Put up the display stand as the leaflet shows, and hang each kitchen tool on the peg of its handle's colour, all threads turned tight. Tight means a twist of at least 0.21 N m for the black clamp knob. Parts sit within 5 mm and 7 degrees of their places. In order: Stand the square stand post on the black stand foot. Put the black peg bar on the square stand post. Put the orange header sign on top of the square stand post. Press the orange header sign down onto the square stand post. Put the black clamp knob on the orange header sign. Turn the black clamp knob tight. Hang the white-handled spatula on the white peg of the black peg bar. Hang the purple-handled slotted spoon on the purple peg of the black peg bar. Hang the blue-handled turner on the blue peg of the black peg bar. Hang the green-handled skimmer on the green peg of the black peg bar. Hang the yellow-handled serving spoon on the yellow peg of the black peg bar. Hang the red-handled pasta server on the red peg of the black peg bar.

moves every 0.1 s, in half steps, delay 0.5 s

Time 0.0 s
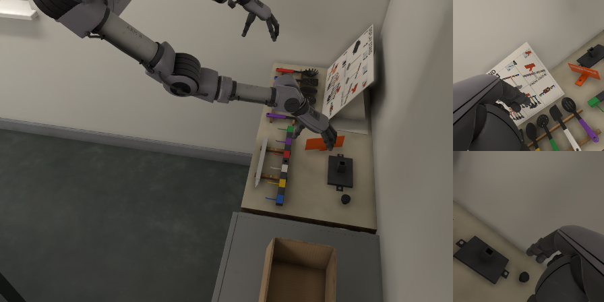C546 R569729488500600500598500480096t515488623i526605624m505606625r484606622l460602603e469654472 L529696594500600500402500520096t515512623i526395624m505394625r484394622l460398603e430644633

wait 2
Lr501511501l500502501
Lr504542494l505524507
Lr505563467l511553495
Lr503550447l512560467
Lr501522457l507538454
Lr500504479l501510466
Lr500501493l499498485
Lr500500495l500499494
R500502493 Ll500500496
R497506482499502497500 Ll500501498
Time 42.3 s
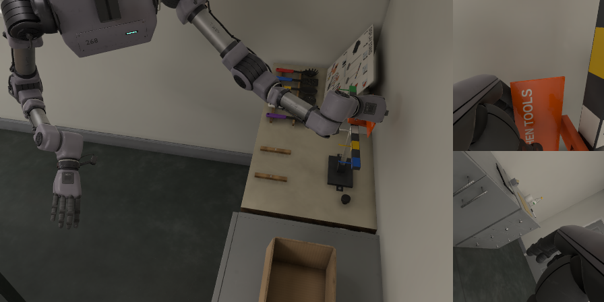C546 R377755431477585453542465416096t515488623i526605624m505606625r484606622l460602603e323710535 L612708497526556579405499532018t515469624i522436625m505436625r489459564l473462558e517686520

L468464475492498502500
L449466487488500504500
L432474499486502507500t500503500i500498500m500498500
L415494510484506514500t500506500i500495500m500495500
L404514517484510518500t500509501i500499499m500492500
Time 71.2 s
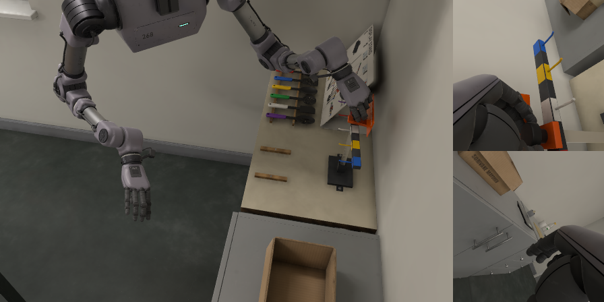C546 R429755438483585451552465422096t515488623i526605624m505606625r484606622l460602603e362710534 L603711499546589504493500600023t515471624i522432625m505434625r489460563l473462557e550698590

L504498500499598502500t500491498i500506499m500504499r500500499l500500499
L499498497499562502500t500497500i500502500m500501500r500501501l500500501
L497498498501512503500t500499500i500499500m500499500
L496500502502452501500t500500499
L494500501503410499500t500500499i500499500m500499500r500500501
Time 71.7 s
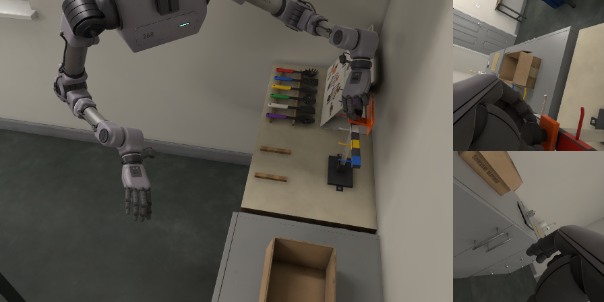C546 R429755438483585451552465422096t515488623i526605624m505606625r484606622l460602603e362710534 L604712500530589466577499564024t515472624i522431625m505434625r488459559l473462554e565680592

L491500499500400500500t500501500i500499500m500499500
L491500492497398501500t500503500i500497500m500497499
L490498489496402500500t500506500i500496499m500495499r500500502l500500502
L493498488497402498500t500501500i500502500m500499500r500500506l500500505
L499498490499398497500t500496501i500505500m500503501
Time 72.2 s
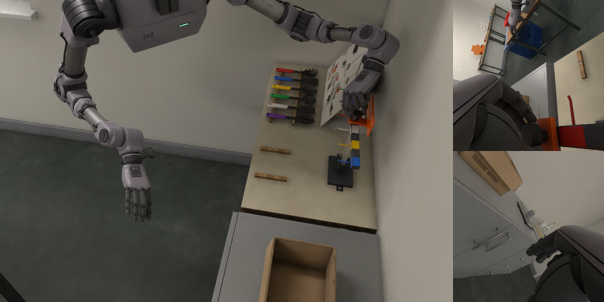C546 R429755438483585451552465422096t515488623i526605624m505606625r484606622l460602603e362710534 L604712500525589463584499555028t515474624i523430626m505432625r489460559l473462555e565680594

L501498491499394497500t500495500i500504500l500500503
L497498493498422499500t500495500i500505500m500505500
L495498497501466498500t501491498i500505499m500504499
L501500506504524498500t502476492i499512497m500511496r500500497l500500497
L503500507501574498500t504463484i499518493m500516492
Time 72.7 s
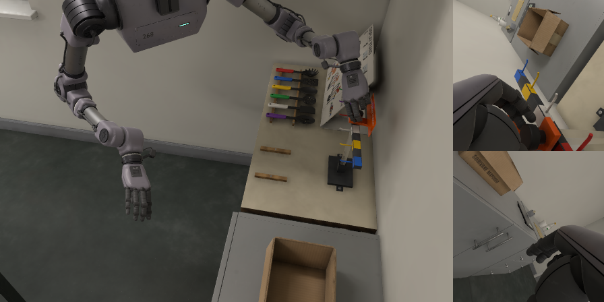C546 R429755438483585451552465422096t515488623i526605624m505606625r484606622l460602603e362710534 L603712500545589498504500600035t515478624i523428625m505428625r489460564l473462558e548701587

L501500510500598500500t503468487i499517494m500515493r500500497
L501500510501602503500t503470488i499518494m500515494r500500497l500500498
L501500506501600503500t503472489i499517495l500500498
L505500508501600503500t503474491i499515496m500513496r500500497l500500498
L506500509499600502500t502478493i499513497m500510497r500499497l500500498
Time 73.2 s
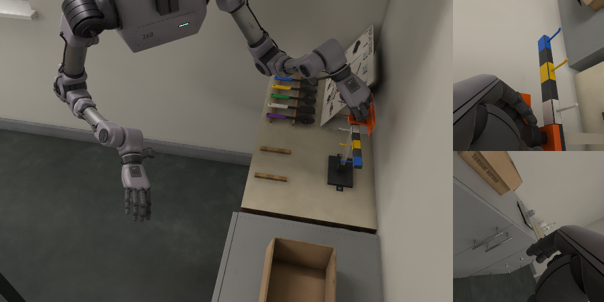C546 R429755437483585451552465422096t515488623i526605624m505606625r484606622l460602603e362710534 L603711499545589511476500597024t515472624i522432625m505433625r489460564l473462558e544704583

L508500505498604503500t502481494i499511497m500509497l500499498
L504500500498594503500t501487497i499507498m500506498r500500499l500500499
L499498497499556502500t500497499i500502499m500502499r500501501l500500501
L497500498502506501500t500499500i500499500m500499500r500501502
L497500501502448501500t500500499
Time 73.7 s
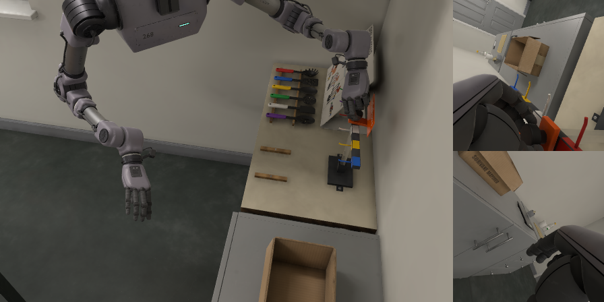C546 R429755438483585451552465422096t515488623i526605624m505606625r484606622l460602603e362710534 L604711500536589472565498576024t515471624i522432625m505433625r489460560l473462555e564679597

L494502501502408501500i500499500m500499500
L489502498500398500500t501500500i500499500
L489500491498402499500t500503500i500496500m500497500
L491498487496402500500t500507500i500495500m500495499r500500502l500501502
L495496490497402498500t500501501i500501500m500501500r500500506l500501505
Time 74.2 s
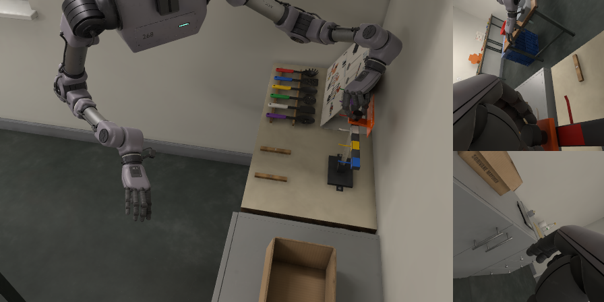C546 R429755437483585451552465422096t515488623i526605624m505606625r484606622l460602603e362710534 L604711499519589459591499541027t515474624i522431625m505431625r489460560l473462555e565681588

L498498492497394498500t500497500i500505500m500505500
L499498490498394499500t500495500m500504500
L497500493501424498500t500495500i500505500m500505500
Lt501488498i500505499m500505499r500500499l500500499
L503500507502528497500t503473491i499512496m500512495r500500497l500500498
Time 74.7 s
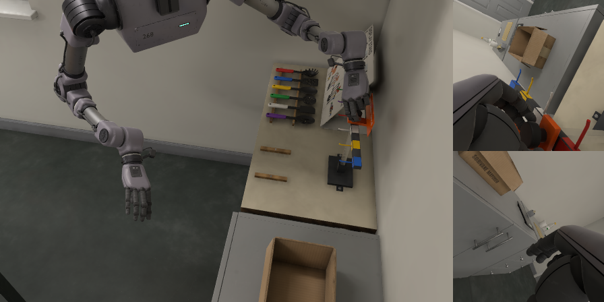C546 R429755438483585451552465422096t515488623i526605624m505606625r484606622l460602603e362710534 L603712500544589491522499598036t515478624i523427625m505427625r489460561l473462556e553694594

L504500509501578498500t504464485i499517494m500516493l500500497
L501500510502600501500t503470488i499515495m500514493r500500497
L499500509501604503500t502472489i499516495m500515494r500500497l500500498
L500500507501600503500t502474491i499515496l500500498
L505500508501598503500t502477492i499513496m500512496r500500497l500500498
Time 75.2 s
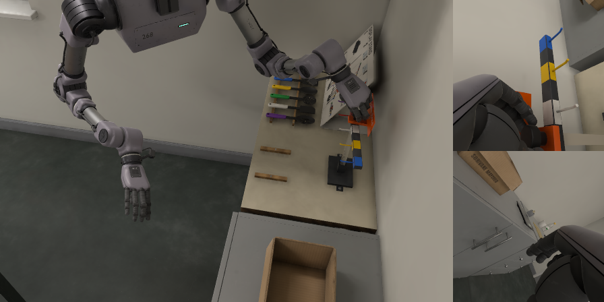C546 R429755437483585451552465422096t515488623i526605624m505606625r484606622l460602603e362710534 L603711499542589516464501593026t515473624i522433625m505432625r489460565l473463559e539708575

L508500505500602504500t501481494i499510498m500510497l500500498
L510500504498604503500t501484495i499509498m500509497r500499497l500499498
L503500502498592503500t501486496i499508498m500508498l500499498
L498498499498552503500t500487497m500507498r500499498l500499498
Lt500487496m500508497r500499499
